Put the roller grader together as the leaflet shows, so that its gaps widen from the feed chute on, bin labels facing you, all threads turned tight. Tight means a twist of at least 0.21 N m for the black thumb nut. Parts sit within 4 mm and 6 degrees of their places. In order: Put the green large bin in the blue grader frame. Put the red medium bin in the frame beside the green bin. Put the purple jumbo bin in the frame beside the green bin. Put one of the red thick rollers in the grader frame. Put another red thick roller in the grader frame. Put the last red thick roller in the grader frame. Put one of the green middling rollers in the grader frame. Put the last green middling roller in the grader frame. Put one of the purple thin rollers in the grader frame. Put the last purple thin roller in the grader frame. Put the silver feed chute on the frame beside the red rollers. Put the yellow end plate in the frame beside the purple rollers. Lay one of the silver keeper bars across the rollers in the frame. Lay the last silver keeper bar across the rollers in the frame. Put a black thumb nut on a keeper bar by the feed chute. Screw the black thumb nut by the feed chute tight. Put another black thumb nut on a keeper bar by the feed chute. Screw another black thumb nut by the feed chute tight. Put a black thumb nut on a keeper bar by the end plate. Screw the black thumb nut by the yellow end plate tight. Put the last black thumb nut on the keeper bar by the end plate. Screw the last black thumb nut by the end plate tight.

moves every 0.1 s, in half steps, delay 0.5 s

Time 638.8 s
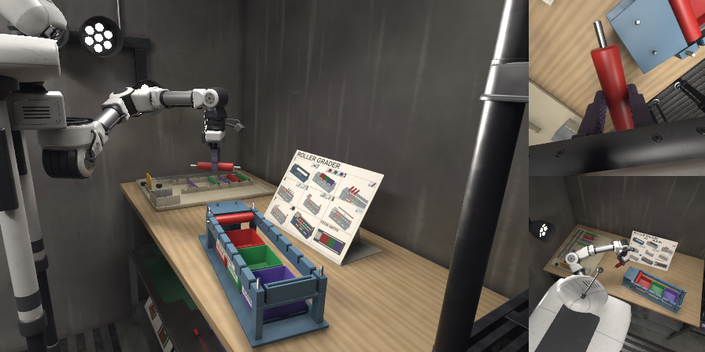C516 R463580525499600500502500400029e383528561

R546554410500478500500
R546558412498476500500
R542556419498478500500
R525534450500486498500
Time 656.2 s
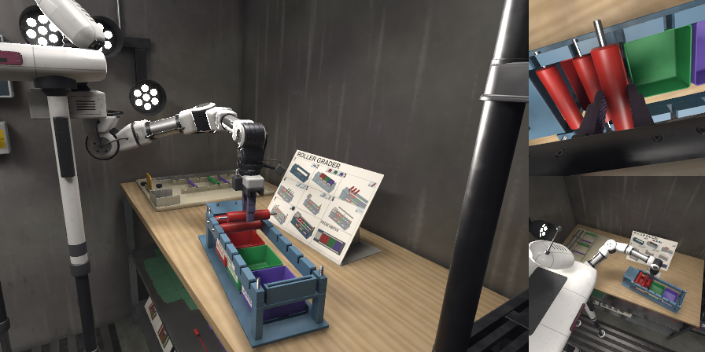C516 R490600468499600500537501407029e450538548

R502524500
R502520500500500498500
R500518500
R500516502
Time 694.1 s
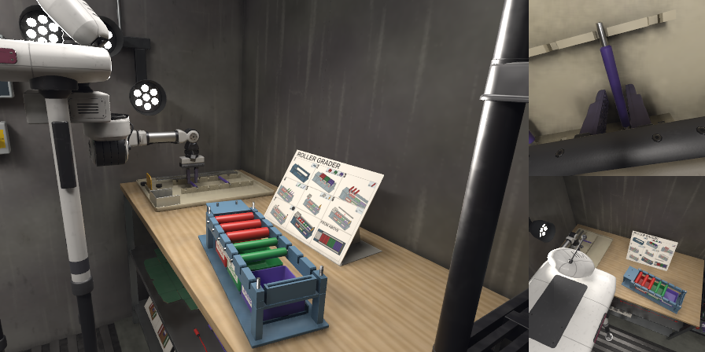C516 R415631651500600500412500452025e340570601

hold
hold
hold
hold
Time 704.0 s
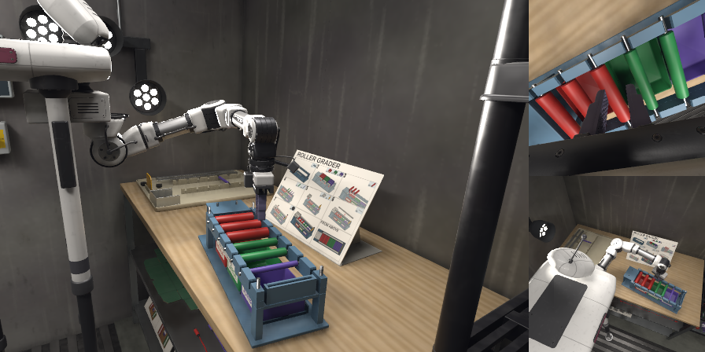C516 R498594470501600500512500401026e457534551

R474490610500518500500
R474490610500518502500
R474492610502518502500
R476494608502518500500
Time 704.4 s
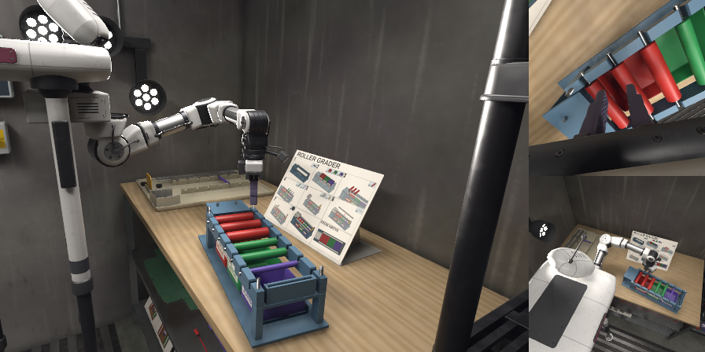C516 R493592493501600500499500400026e445533571

R476496608500518500500
R474498610500518500500
R474502610502518500500
R474504610502518500500
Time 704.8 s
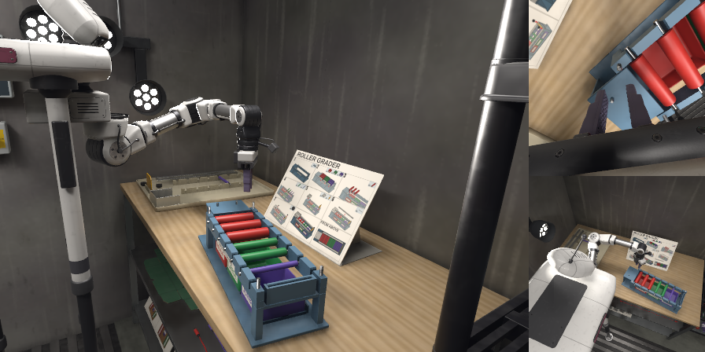C516 R487590516500600500485500401026e430534587

R474508610502518502500e426530535
R474510610502518502500e427532531
R474514608500518500500e430524524
R474514608500518500500e430520520
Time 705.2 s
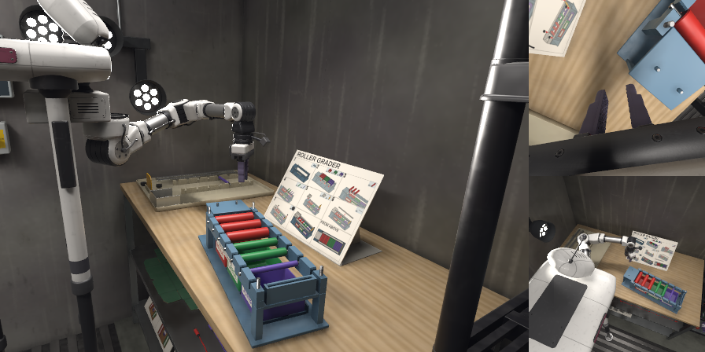C516 R482590539501600500472500404026e413538598

R474518608502518500500e436524516
R476520608502518500500
R476524608500518500500
R474524606500518500500
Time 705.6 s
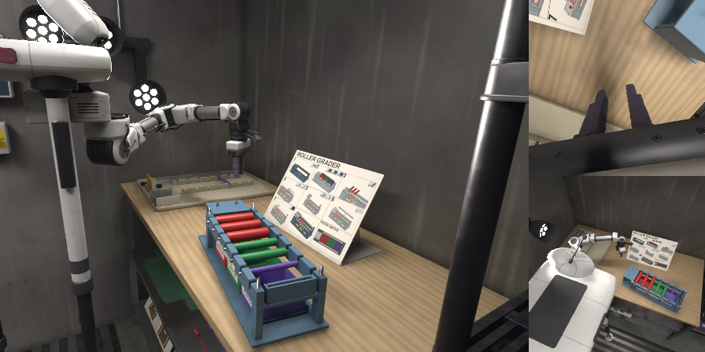C516 R477592562500600499460500408026e397544605

R474526606502518500500
R474524606502518500500
R474526606500518500500
R474526606500518500500
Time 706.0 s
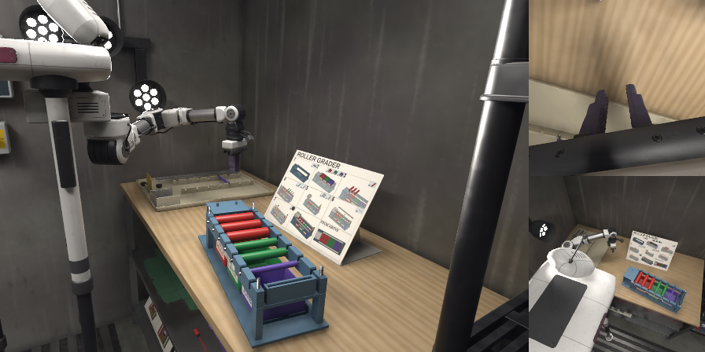C516 R472596585500600499448500415026e385549608

R474526606502518500500
R476524606502520500500
R476526606500520500500
R474526606500518500500
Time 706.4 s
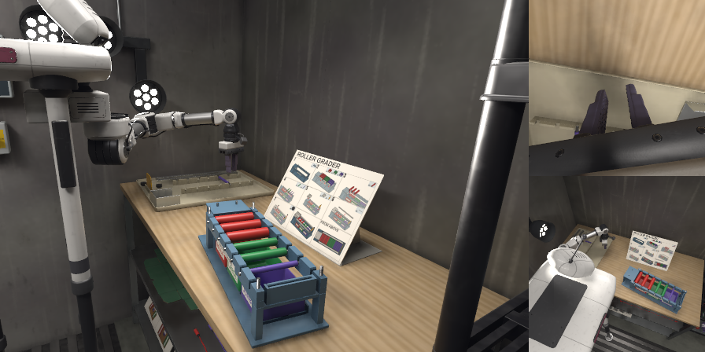C516 R466601607500600499437499422026e376553608

R474526606502518500500
R474526604502518500500
R476526604502518500500
R476526604502518500500
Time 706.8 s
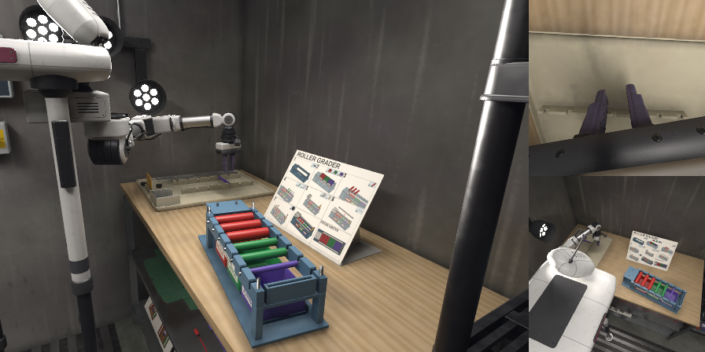C516 R461607629500600499427499432026e374556609

R476526604500518500500
R479526598500518500500
R488516563
hold
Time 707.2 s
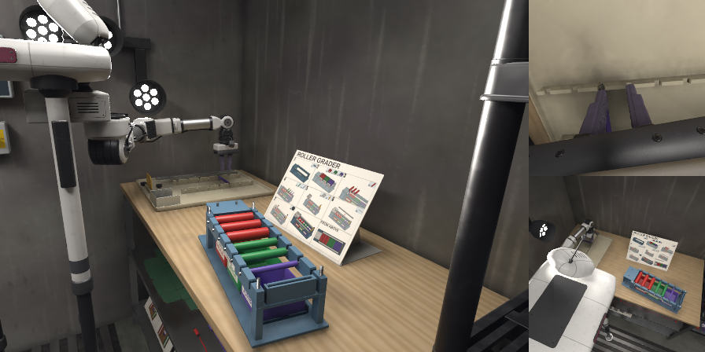C516 R456612652500600499419499442026e377558609

R502498502
hold
R500504502
R502520504
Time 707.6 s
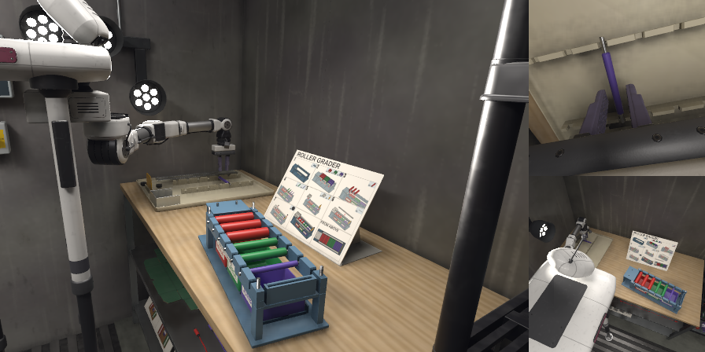C516 R451617671499600499413499451026e387560608

R503536506502502498500
R503544506
R501542506
R502536504
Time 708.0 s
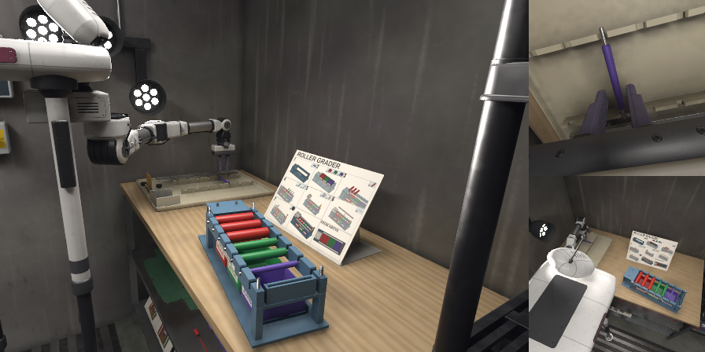C516 R451617671499600500413499451026e387560608

R502532502
R500530500
R500528500
R500518500
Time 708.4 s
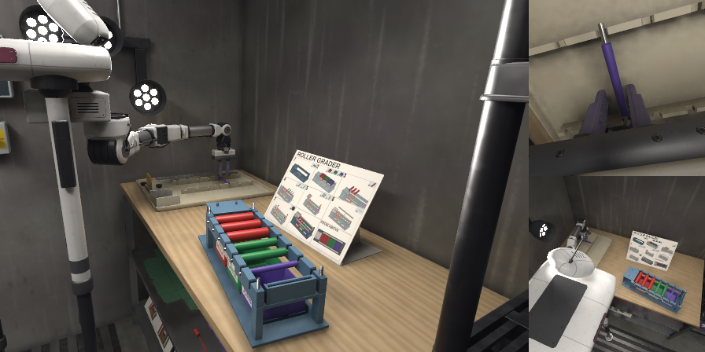C516 R452625673500600500412500452026e388564608

hold
hold
R500500500500500500474
R500500500
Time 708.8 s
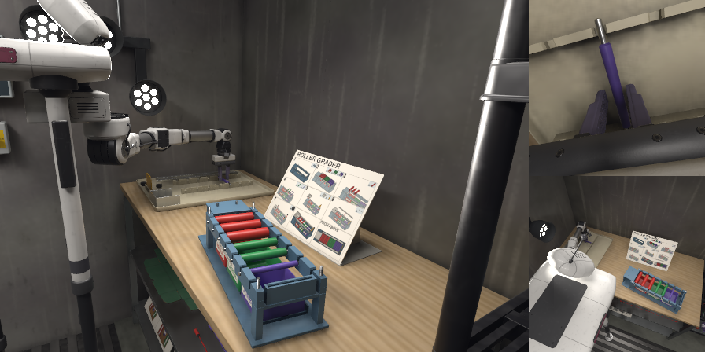C516 R452631673500600500412500452026e389567608

hold
hold
hold
hold
hold
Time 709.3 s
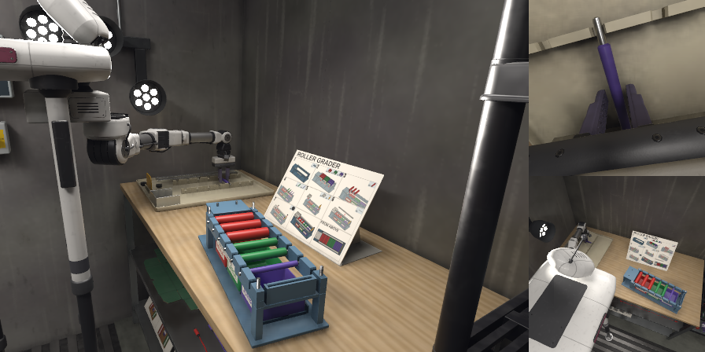C516 R452632673500600500412500452020e389567608

hold
R500462498
R501428494
R502418480502498500500
R505436462500494500500
R509456441500488500500e457488504
R513470423498480500500
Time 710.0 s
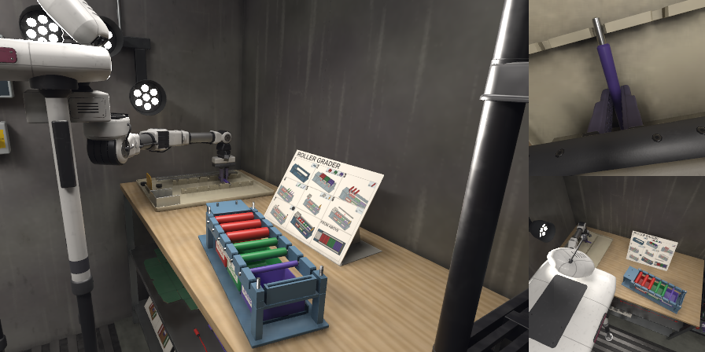C516 R452632673500600500412500452013e389566608

R515476407498476500500
R515476399498476500500
R516474393500478500500
R518474393500478500500
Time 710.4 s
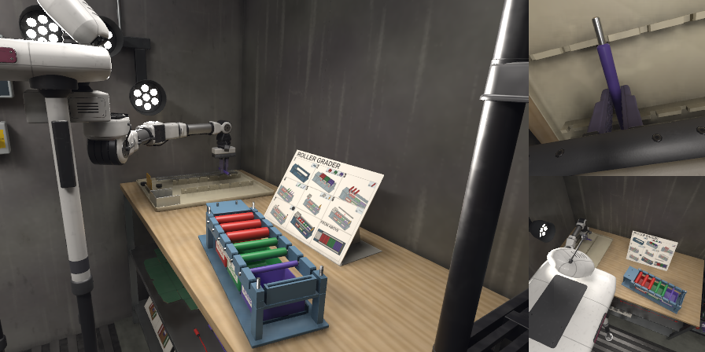C516 R453617667500600501414501450013e382560609

R518474393498476500500
R518476393498476500500
R516476393498478500500
R518476393498478500500
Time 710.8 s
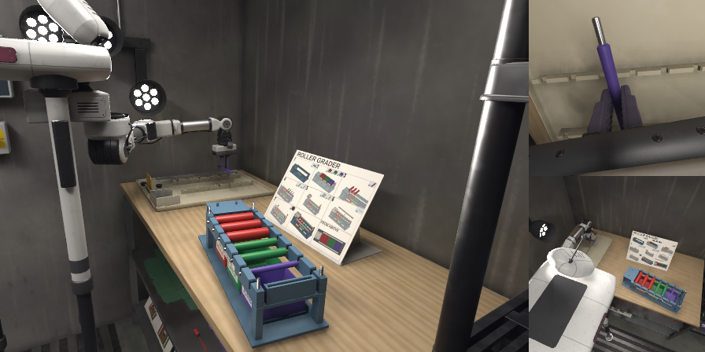C516 R456612647500600501423501436013e373558609

R518476391498476500500
R518476391498476500500
R518476393498478500500
R518476393498478500500
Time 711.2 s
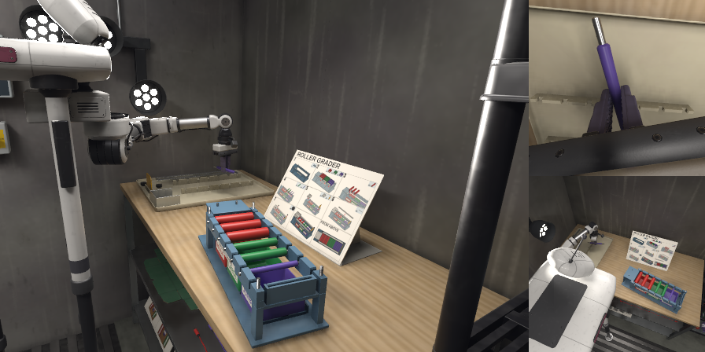C516 R459607625500600502435501424013e370556608

R518476391500478500500e538488499
R518476391500476500500e544484498
R518476393498476500500
R518476393498478500500
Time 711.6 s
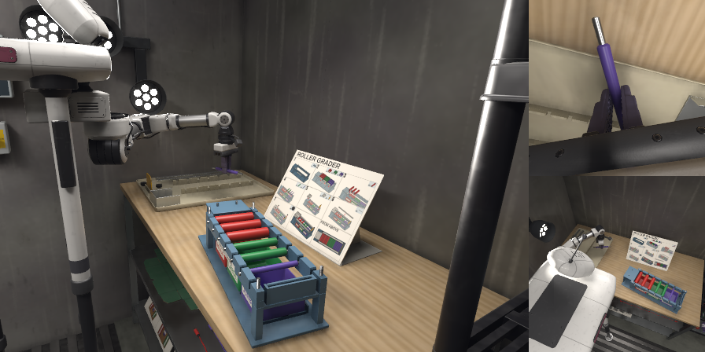C516 R462602602500600501448501414013e373552608

R518478393498478500500
R518478393498476500500
R518480391500472500500
R516484391500470500500
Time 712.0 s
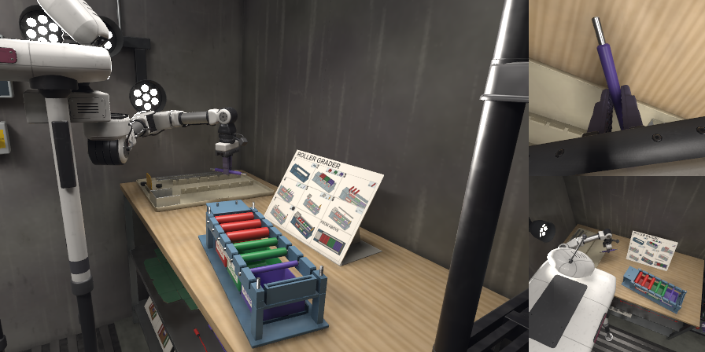C516 R466597580500600501463501407013e382548608

R516490391498470500500
R518494391498470498500
R518498391498474500500
R516502391498480500500e584482455
